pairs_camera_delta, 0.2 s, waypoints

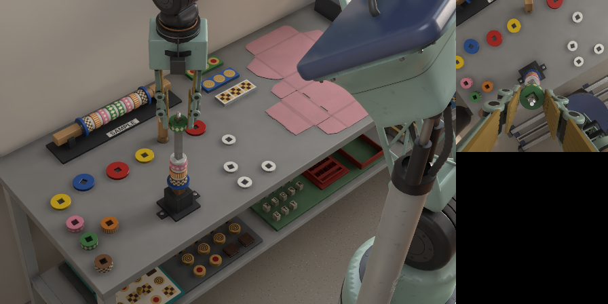R -111 -80 1702, -5 71 71, 100 1 6, 41. Base. Camera 1463, 4 -70 -71

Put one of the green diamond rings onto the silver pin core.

position x=-2 y=+27 z=+27 rotation rx=+0.2 ry=-0.1 rz=+0.1 grip=-6 | base forward=+0 left=+0 turn_left=+0.0
